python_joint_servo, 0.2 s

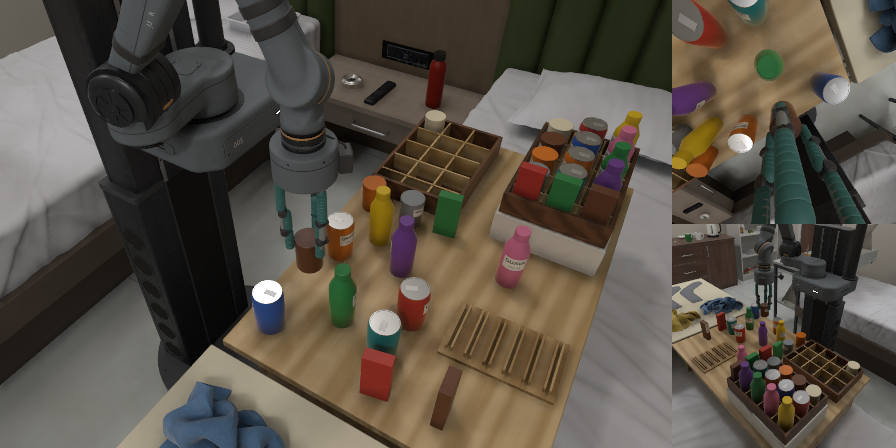R joints 79 -94 21 135 -8 28 -1, 347 -86 928, 1 0 -100, 17 -99 0, 47. Torso joints 787. Base. Camera 719 -603 1562, -38 62 -69, 85 53 0
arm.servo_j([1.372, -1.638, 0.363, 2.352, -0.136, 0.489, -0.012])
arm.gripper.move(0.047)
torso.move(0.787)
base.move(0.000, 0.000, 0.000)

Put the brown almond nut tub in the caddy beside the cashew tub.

arm.servo_j([1.278, -1.623, 0.207, 2.310, -0.188, 0.733, -0.074])
arm.gripper.move(0.038)
